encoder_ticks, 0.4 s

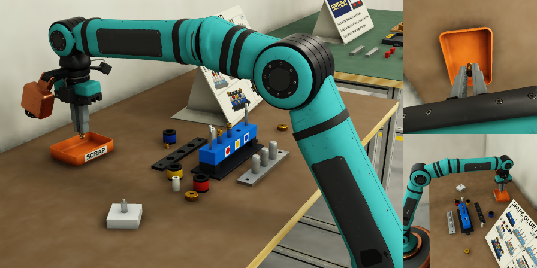R joints 15 25 70 0 85 -91, 879 -211 73, 0 0 -100, -97 24 0, 10. Camera 205 878 573, 29 -87 -39, -95 -31 -1
2213,2330,2842,2050,3017,1014,10

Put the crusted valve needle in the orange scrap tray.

2213,2331,2882,2050,2976,1014,0
